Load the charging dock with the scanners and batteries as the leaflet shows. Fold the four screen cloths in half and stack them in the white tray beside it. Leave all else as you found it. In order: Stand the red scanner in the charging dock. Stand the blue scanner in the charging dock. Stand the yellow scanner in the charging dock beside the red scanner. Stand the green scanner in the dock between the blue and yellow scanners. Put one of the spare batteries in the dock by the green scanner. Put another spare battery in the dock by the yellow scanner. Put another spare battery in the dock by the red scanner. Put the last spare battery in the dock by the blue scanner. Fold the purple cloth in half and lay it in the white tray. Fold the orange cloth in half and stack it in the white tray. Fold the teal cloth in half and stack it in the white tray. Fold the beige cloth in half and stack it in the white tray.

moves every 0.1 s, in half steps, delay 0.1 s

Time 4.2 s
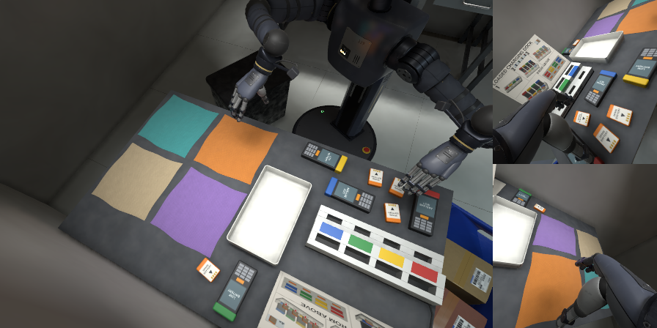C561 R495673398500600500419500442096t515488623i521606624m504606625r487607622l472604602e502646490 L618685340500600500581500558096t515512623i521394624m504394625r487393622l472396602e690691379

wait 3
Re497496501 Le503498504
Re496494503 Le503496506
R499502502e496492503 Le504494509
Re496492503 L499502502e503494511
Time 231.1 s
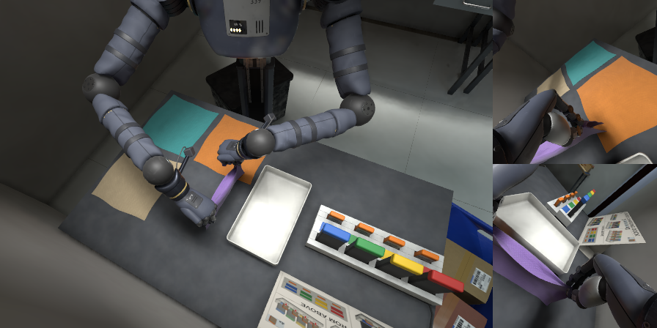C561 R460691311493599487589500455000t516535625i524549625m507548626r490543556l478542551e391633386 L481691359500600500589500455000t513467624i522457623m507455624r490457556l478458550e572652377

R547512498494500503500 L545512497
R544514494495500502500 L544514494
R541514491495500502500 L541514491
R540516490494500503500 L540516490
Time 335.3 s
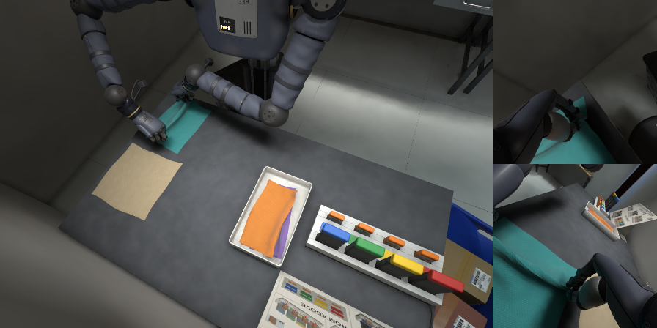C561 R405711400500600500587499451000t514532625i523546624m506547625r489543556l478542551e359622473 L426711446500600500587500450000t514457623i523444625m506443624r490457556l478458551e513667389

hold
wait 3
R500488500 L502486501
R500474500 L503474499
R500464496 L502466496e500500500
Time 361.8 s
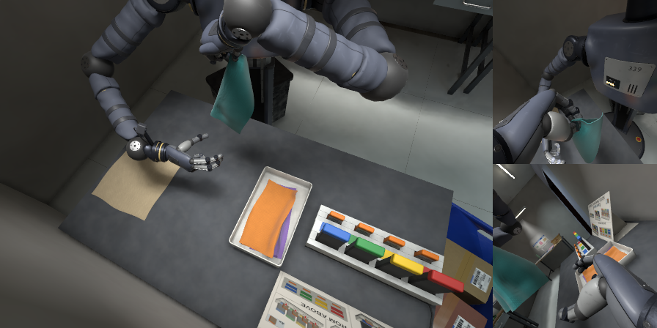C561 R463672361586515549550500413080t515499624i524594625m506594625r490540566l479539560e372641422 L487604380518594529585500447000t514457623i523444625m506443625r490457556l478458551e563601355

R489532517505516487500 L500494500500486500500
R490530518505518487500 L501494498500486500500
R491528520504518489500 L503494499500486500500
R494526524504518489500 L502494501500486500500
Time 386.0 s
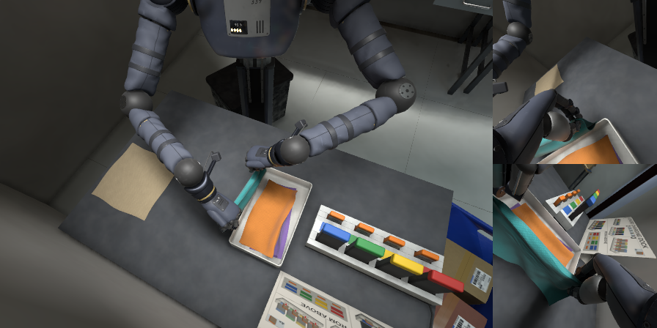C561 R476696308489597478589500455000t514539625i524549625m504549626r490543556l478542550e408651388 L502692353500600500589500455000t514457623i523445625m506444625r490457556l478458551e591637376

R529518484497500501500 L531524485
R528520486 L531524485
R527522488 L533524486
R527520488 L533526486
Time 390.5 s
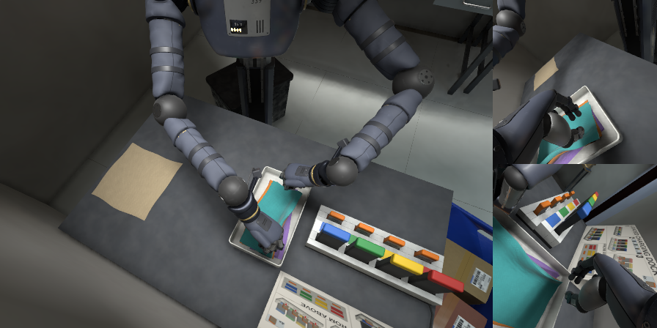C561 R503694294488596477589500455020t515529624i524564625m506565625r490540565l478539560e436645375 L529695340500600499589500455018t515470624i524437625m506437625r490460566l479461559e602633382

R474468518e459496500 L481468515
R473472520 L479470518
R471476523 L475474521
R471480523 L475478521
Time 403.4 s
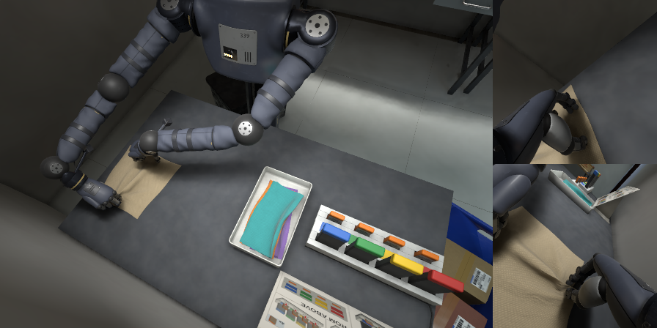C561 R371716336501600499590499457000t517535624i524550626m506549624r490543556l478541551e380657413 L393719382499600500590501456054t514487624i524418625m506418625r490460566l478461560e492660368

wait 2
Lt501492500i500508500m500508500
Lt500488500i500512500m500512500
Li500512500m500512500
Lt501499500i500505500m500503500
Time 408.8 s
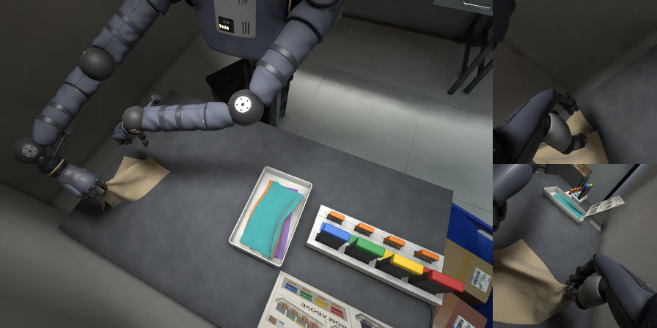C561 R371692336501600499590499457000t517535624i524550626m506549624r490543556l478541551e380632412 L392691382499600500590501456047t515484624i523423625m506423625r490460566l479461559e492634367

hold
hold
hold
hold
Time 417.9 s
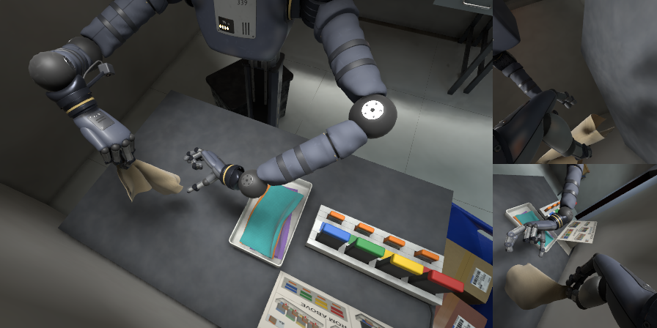C561 R422631327485594469590500456000t517535624i524550626m506549624r490543556l478541551e376622411 L449673339408537486516500401086t515504624i523403626m506403625r490460566l479461559e562617343

R500502500485496508500 L488498518501478498500
R500502500482496508500 L484498521500472500500
R499502497480496507500 L483498523500470500500
R497504496480498507500 L484498521501470498500
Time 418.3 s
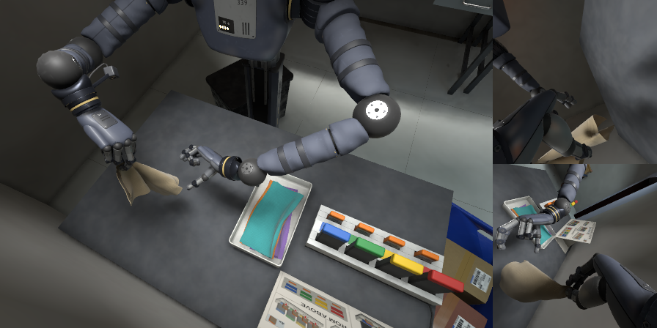C561 R422631326481590460591500457000t517535624i524550626m506549624r490543556l478542551e375624414 L446673342412538472531501405086t515504624i523403626m506403625r490460566l479461559e565619344

R499506497480496507500 L485500519501472498500
R499504497482496508500 L484500521500472500500
R499504497482496508500 L483500523500470500500
R500504496480496507500 L483498523500470500500
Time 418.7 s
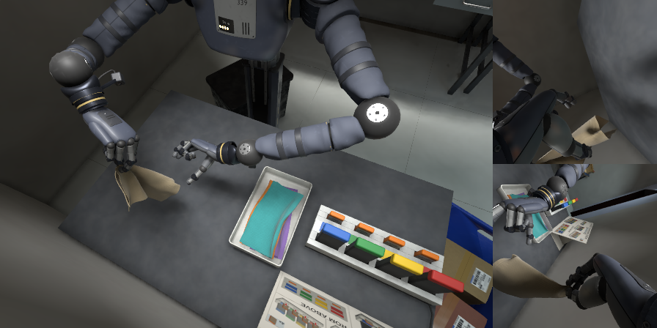C561 R421632324478582447592499460000t517535624i524550626m506549624r490543556l478541551e373627417 L443673345420539454551501414086t515504624i523403626m506403625r490460566l479461559e566622346

R499506497480496507500 L482498520500470500500
R497504496482498508500 L482498520500470500500
R497504496482498508500 L482498520500472500500
R500504496480496507500 L482500520501472498500
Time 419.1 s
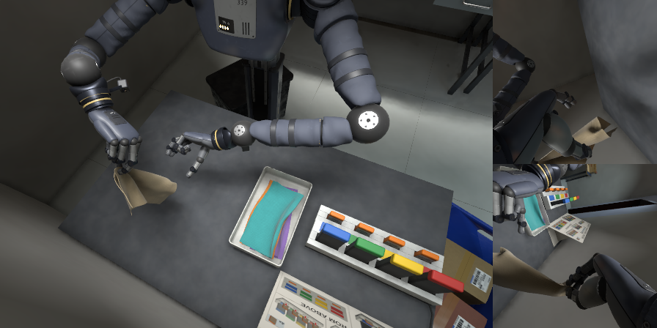C561 R421632323474572436593499462000t517535624i524550626m506549624r490543556l478541551e372630421 L440672349433539437568501427086t515504624i523403626m506403625r490460566l479461559e564630348

R500506496480496507500 L482500520501470498500
R499506497480496507500m500493496 L481498519500470500500e457540513
R497506496482496508500 L481498519500470500500
R497504496482496508500 L482498520500472500500
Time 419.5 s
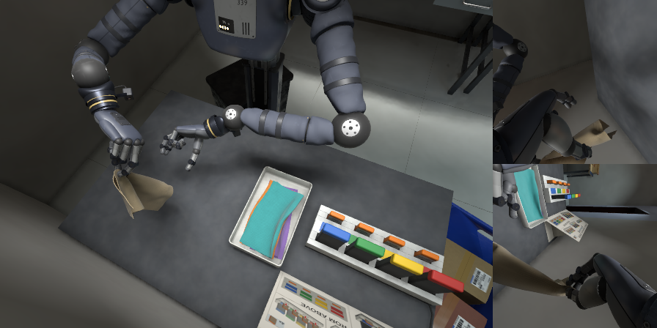C561 R420633322473561426594499465000t517535624i524550626m506549624r490543556l478541551e372633425 L437672353448540425582500443086t515504624i523403626m506403625r490460566l479461559e556639350

R499504497485498506500 L487500516500478500500
R501502498488498505500 L490500510500484500500
hold
L499500502500496500500
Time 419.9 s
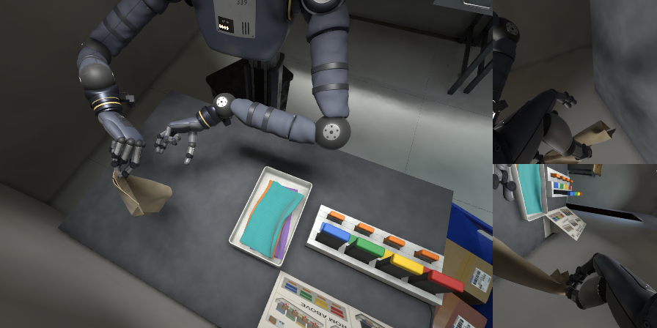C561 R420633321471551419594500467000t517535624i524550626m507549624r490543556l478541551e371636428 L434672355461541417591500458086t515504624i523403626m506403625r490460566l479461559e548646354

hold
hold
hold
hold
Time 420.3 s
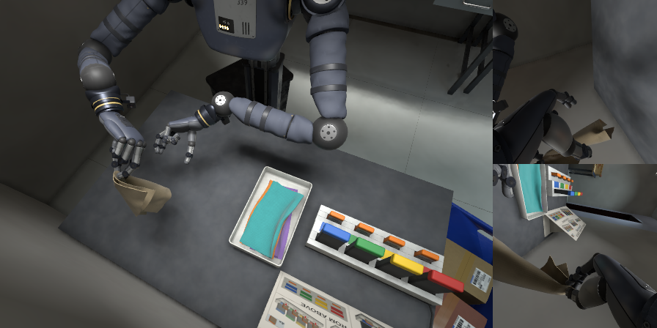C561 R420633321471550418594500467000t517535624i524550626m507549624r490543556l478541551e371636428 L434672356463541417591500459086t515504624i523403626m506403625r490460566l479461559e547647354

hold
hold
hold
hold
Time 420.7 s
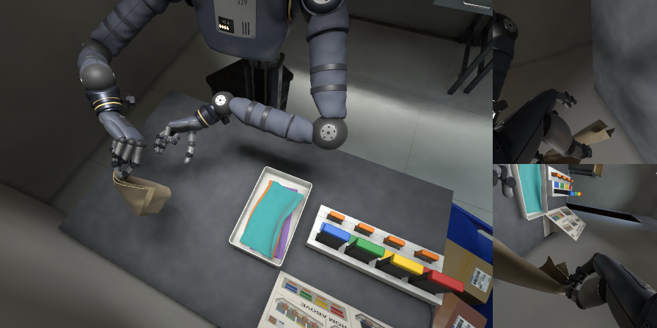C561 R420633321471550418594500467000t517535624i524550626m507549624r490543556l478541551e371636428 L434672356463541417591500459086t515504624i523403626m506403625r490460566l479461559e547647354

hold
hold
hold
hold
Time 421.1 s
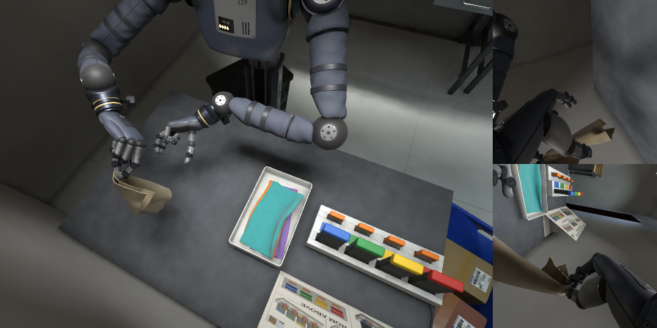C561 R420633321471550418594500467000t517535624i524550626m507549624r490543556l478541551e371636428 L434672356463541417591500459086t515504624i523403626m506403625r490460566l479461559e547647354

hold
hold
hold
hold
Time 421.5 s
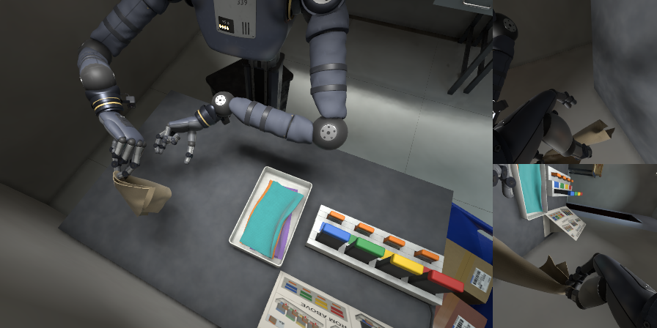C561 R420633321471550418594500467000t517535624i524550626m507549624r490543556l478541551e371636428 L434672356463541417591500459086t515504624i523403626m506403625r490460566l479461559e547647354

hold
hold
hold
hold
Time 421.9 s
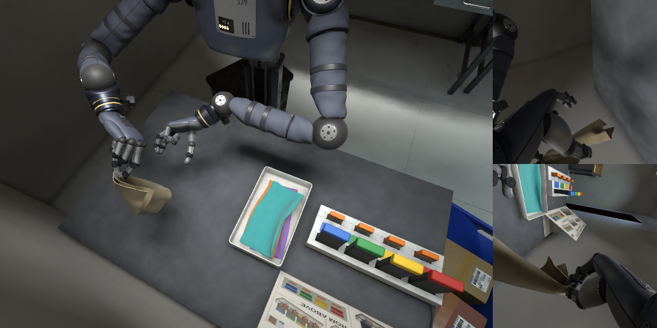C561 R420633321471550418594500467000t517535624i524550626m507549624r490543556l478541551e371636428 L434672355463541417591500459086t515504624i523403626m506403625r490460566l479461559e547647354

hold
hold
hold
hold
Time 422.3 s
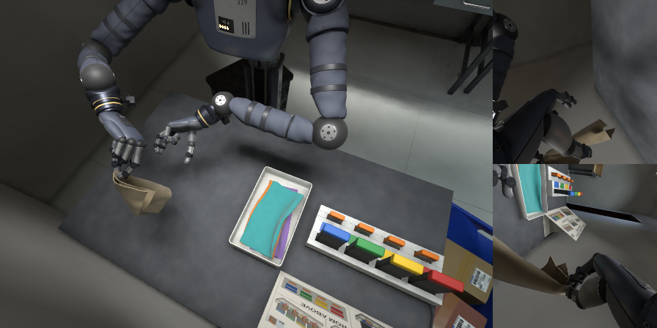C561 R420633321471550418594500467000t517535624i524550626m507549624r490543556l478542551e371636428 L434672356463541417591500459086t515504624i523403626m506403625r490460566l479461559e547647354

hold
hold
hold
L496504491498498499500
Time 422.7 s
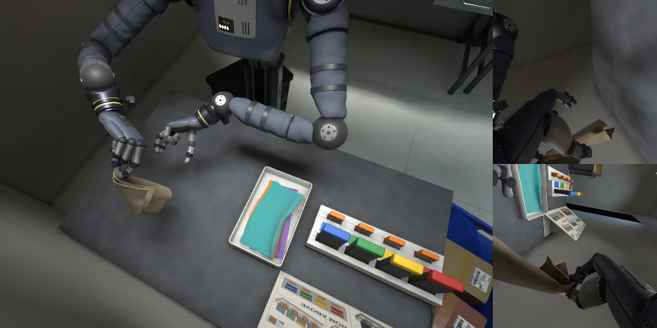C561 R420633321471550418594500467000t517535624i524550626m507549624r490543556l478541551e371636428 L434672356463541417591500459086t515504624i523403626m506403625r490460566l479461559e547647354

L490512481497496501500
L486518472496494503500
L483520468495492502500
L482518465495492502500
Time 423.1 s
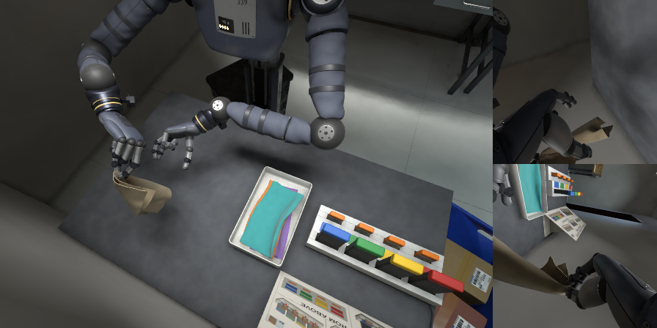C561 R420633321471550418594500467000t517535624i524550626m507549624r490543556l478541551e371636428 L432675351465539414593500463086t515504624i523403626m506403625r490460566l479461559e546648355

L482518465495492502500
L482518465494492503500e481508506
L482518465494492503500
L484518462
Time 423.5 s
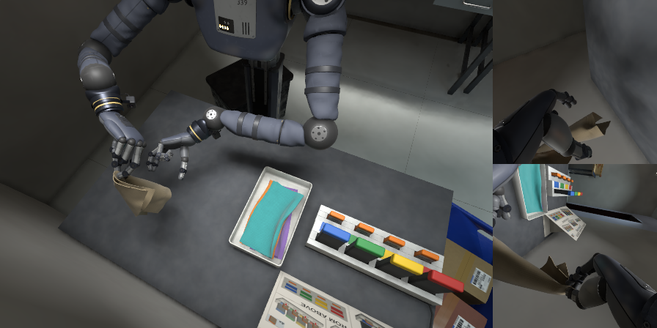C561 R420633321471550418594500467000t517535624i524550626m507549624r490543556l478541551e371636428 L428679343470534411595500468086t515504624i523403626m506403625r490460566l479461559e542650357

L484516462497496501500
L487514461
L488514464500500500500
L491510470
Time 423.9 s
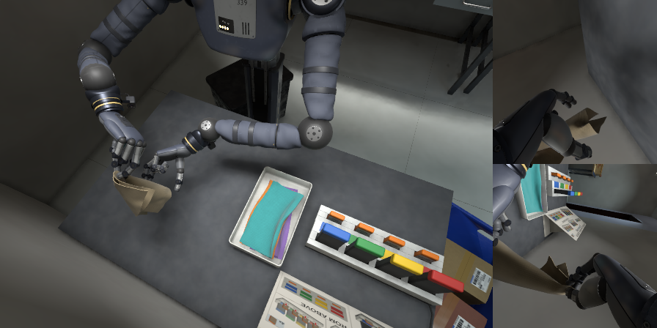C561 R420633321471550418594500467000t517535624i524550626m507549624r490543556l478541551e371636428 L425682335473533409596500471086t515504624i523403626m506403625r490460566l479461559e539651357

L494506478
hold
L500500496
hold
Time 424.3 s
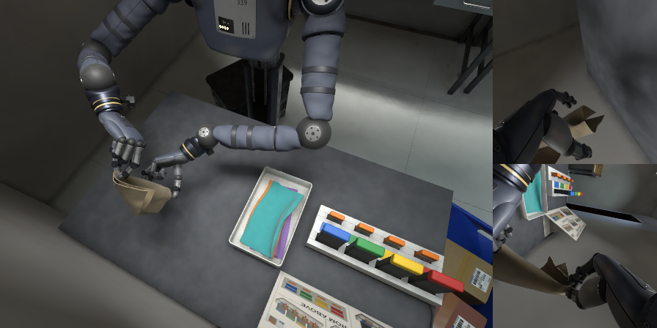C561 R420633321471550418594500467000t517535624i524550626m507549624r490543556l478541551e371636428 L424684331472533410596500471086t515504624i523403626m506403625r490460566l479461559e538650357

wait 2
L500500500500492500500t500494500i500504500m500505500
L498502499500484500500
L496502500500482500500i500504500m500505500
L496500500500482500500t500495500i500504500m500505500e475508509
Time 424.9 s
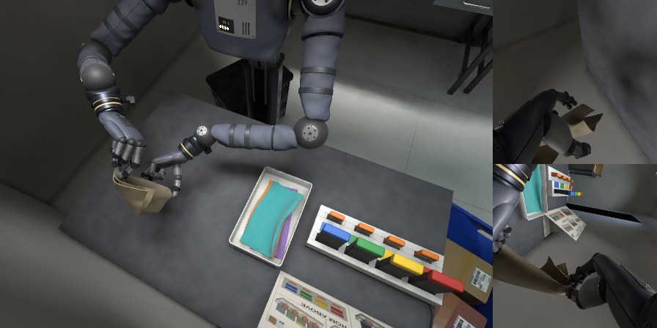C561 R420633321471550418594500467000t517535624i524550626m507549624r490543556l478541551e371636428 L424684330479533408597500478077t515498624i523407626m506407625r490460566l479461559e536652358

Lt500495500i500504500m500505500
Lt500495500i500504500m500505500
Lt500495500i500504500m500505500
Lt500495500i500504500m500505500
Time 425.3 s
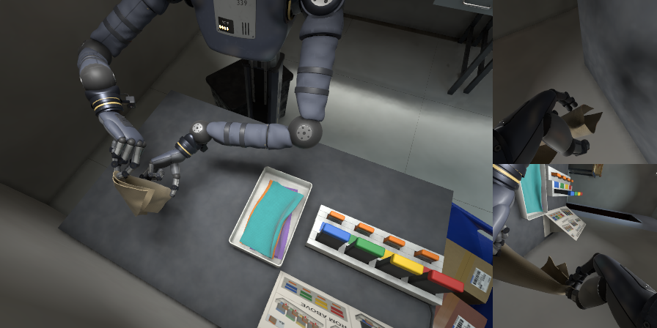C561 R420633321471550418594500467000t517535624i524550626m507549624r490543556l478541551e371636428 L423684330485533407599500484067t515493624i523411626m506413625r490460566l479461559e533653359

Lt500495500i500504500m500505500
Lt500496500i500504500m500505500
Lt500496500i500505500m500505500
Lt500496500i500505500m500505500
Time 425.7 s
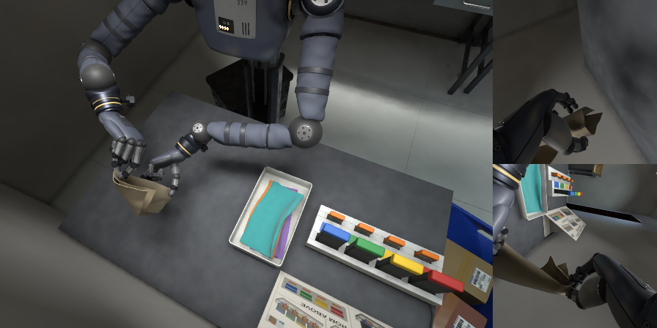C561 R420633321471550418594500467000t517535624i524550626m507549624r490543556l478541551e371636428 L423684330485533407599500484056t515488624i523416625m506419625r490460566l479461559e533653359

Lt500496500i500505500m500505500
Lt500496500i500505500m500505500
Lt500496500i500505500m500505500
Lt500496500i500505500m500505500
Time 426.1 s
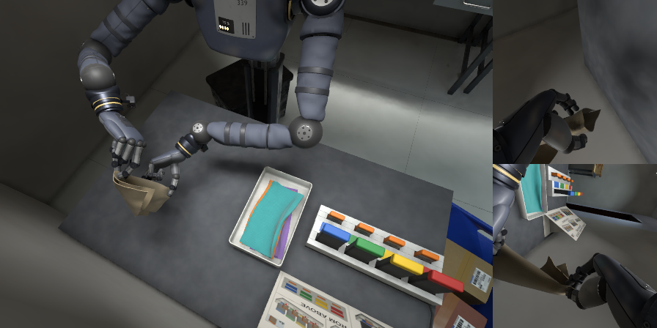C561 R420633321471550418594500467000t517535624i524550626m507549624r490543556l478542551e371636428 L424684330485533407599500484045t515483624i523422626m506425625r490460566l479461559e533653359

Lt500496500i500505500m500505500
Lt500496500i500505500m500505500
Lt500496500i500505500m500505500
Lt500496500i500505500m500505500
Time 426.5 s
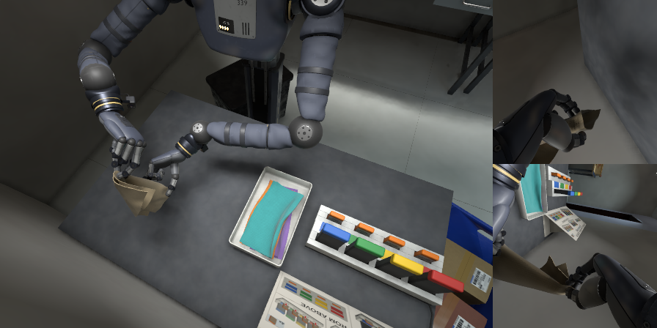C561 R420633321471550418594500467000t517535624i524550626m507549624r490543556l478541551e371636428 L424684330485533407599500484034t515479624i523429626m506431625r490460566l479461559e533653359

Lt500496500i500505500m500505500
Lt500496500i500505500m500505500
Lt500496500i500506500m500505500
Lt500495500i500506500m500505500
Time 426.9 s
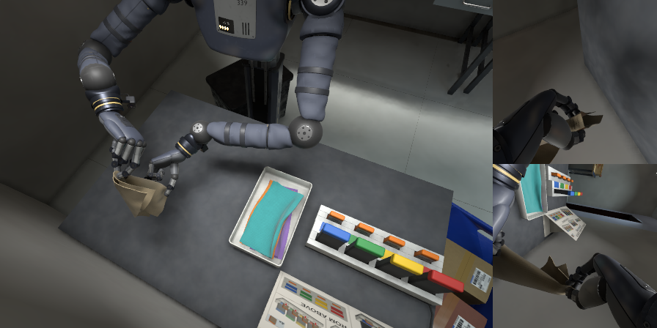C561 R420633321471550418594500467000t517535624i524550626m507549624r490543556l478541551e371636428 L423684330485533407599500484024t515474624i523435626m506437625r490460566l479461559e533653359

Lt500495500i500506500m500505500
Lt500495500i500506500m500505500
Lt500495500i500506500m500505500
Lt500495500i500506500m500505500
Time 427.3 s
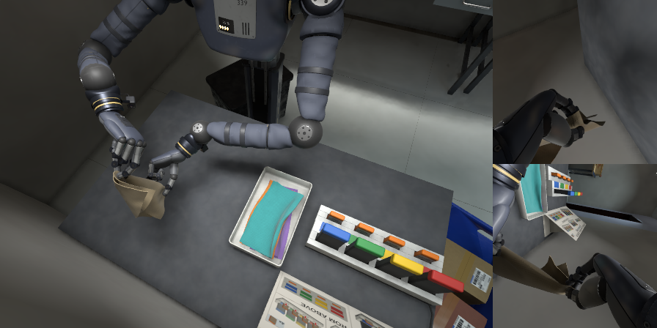C561 R420633321471550418594500467000t517535624i524550626m507549624r490543556l478542551e371636428 L423684330485533407599500484011t515468624i523442626m506443626r490460566l479461559e533653359

Lt499495500i500506500m500505500
Lt499495500i500506500m500506500
Lt500495500i500507499m500506500
Lt500494499m500505499
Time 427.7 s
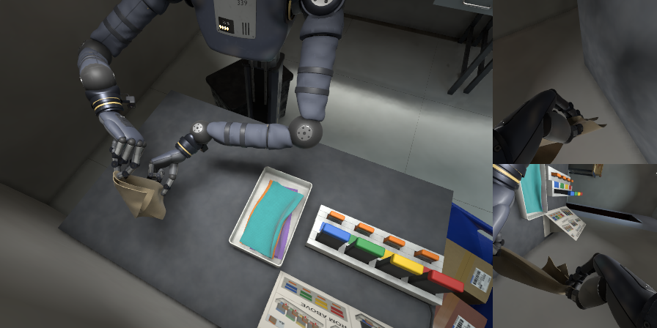C561 R420633321471550418594500467000t517535624i524550626m507549624r490543556l478541551e371636428 L423684330485533407599500484001t515464625i524448626m506449626r490460566l479461559e533653359

hold
Lt501491497i498505498m499505497
Lt501484495i497508497m499508496r500500497l500500498
Lt502479492i496511496m499510494
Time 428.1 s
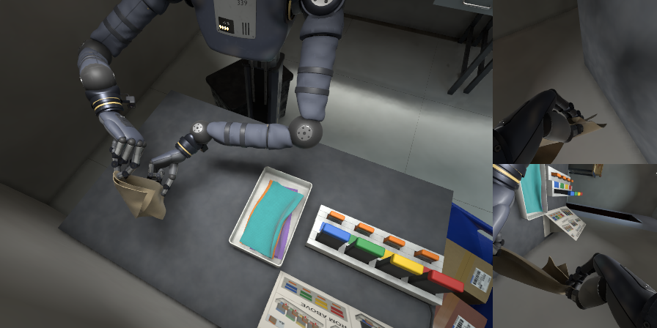C561 R420633321471550418594500467000t517535624i524550626m507549624r490543556l478542551e371636428 L423684330485533407599500484000t515464625i524450626m506450626r490460566l479461559e533653359

Lr500500497l501500497
Lr500500497
Lr500500497l501500498
Lr500500497l500500498
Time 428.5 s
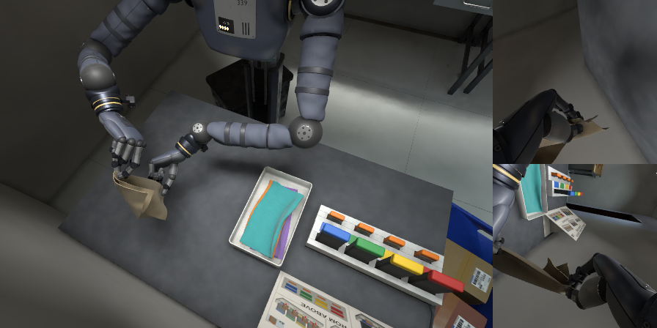C561 R420633321471550418594500467000t517535624i524550626m507549624r490543556l478541551e371636428 L423684330485533407599500484000t515464625i523451625m508451626r490460562l479461556e533653359

Lr500500497l500500498
Ll500500498
Lr500499497l500499498
Ll500499498
hold
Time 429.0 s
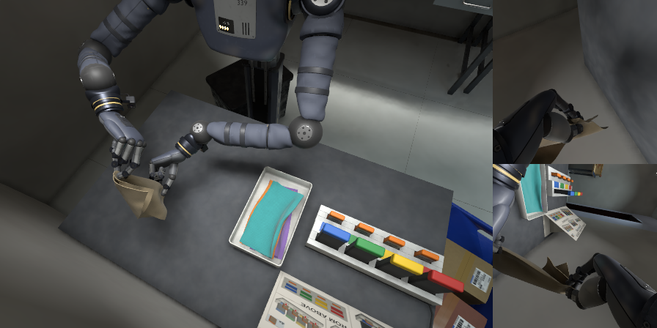C561 R420633321471550418594500467000t517535624i524550626m507549624r490543556l478541551e371636428 L423684330485533407599500484000t515464625i523451625m508451626r490460559l479460554e533653359

Lr499499499l500499499
Ll500499499
Lr499498499
hold
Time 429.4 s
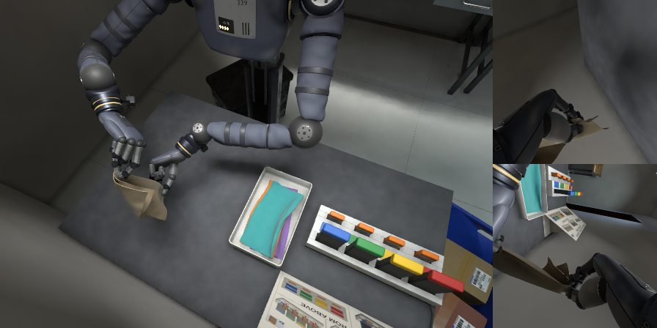C561 R420633321471550418594500467000t517535624i524550626m507549624r490543556l478541551e371636428 L423684330485533407599500484000t515464625i523451625m508451626r490459557l478459552e533653359

hold
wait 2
L501500503
R499504502504502497500 L506502510504502497500
R500510504507504495500 L515506519509504496500
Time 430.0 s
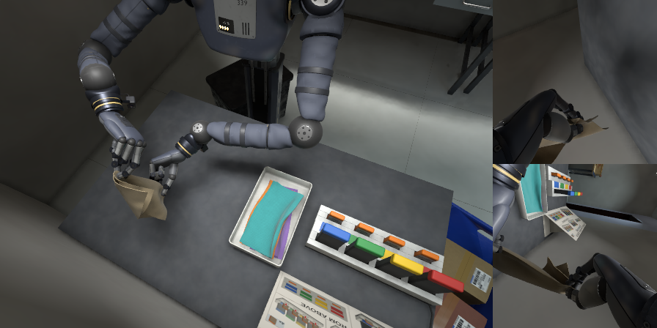C561 R420633321471550418594500467000t517535624i524550626m507549624r490543556l478541551e371636428 L424684331485533407599500484000t515464625i523451625m508451626r490458556l478458551e533653359

R500516509510506494500 L521508528515506492500
R500520512513506493500 L526510537518508492500
R500522512514508492500 L529508543522510489500
R500524512515508490500 L531508547525510488500
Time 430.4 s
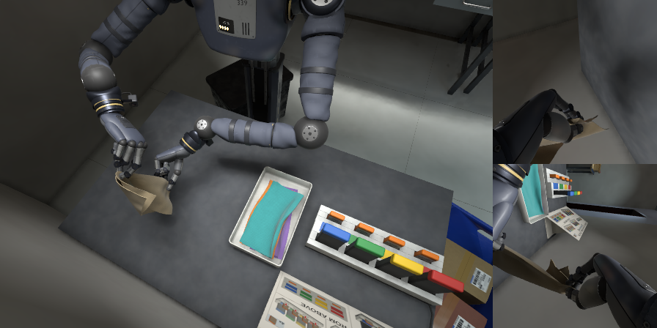C561 R420637323471557423593499464000t517535624i524550626m507549624r490543556l478541551e372637428 L427686336482542411598497479000t515464625i523451625m508451626r490458556l478458551e537652358

R500526513517508489500 L532504545525510488500e527474480
R498526512517508489500 L532502545525512488500
R498526512516510491500 L531500544526512487500
R498528512516510491500 L529500543526512487500
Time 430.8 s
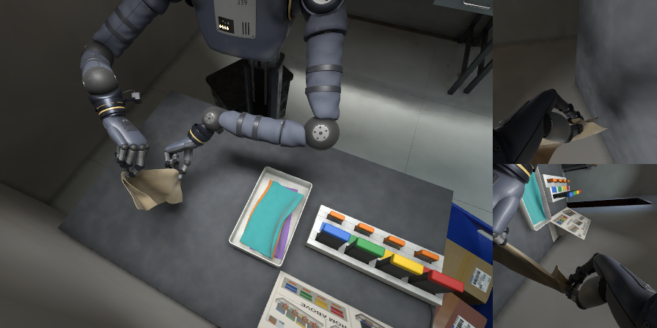C561 R420643326471568432591496458000t517535624i524550626m507549624r490543556l478542551e372638429 L434687347480559422595493470000t515464625i523451625m508451626r490458556l478458551e543647354

R498528512519508490500 L528496540525510488500
R498526512519508490500 L528494540525510488500
R500526513517508489500 L526490539526512487500
R500526513517510489500 L525490538526512487500
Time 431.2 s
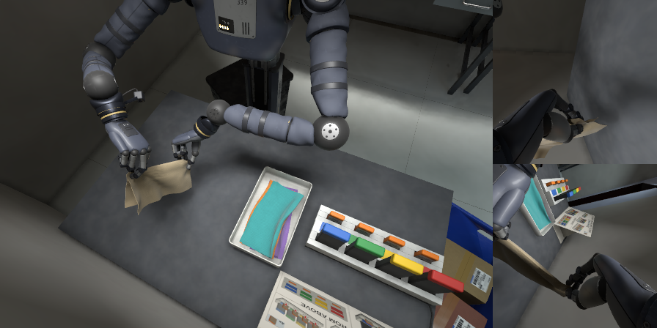C561 R419649329473578444587496451000t517535624i524550626m507549624r490543556l478541551e373639429 L440687356480573435592491461000t515464625i523451625m508451626r490458556l478458551e547642351

R498526512516510491500 L524488536526510487500
R498528512516508491500 L523486533526510487500
R498528512517508489500 L519484531526512489500
R498528512517508489500 L519484528526512489500
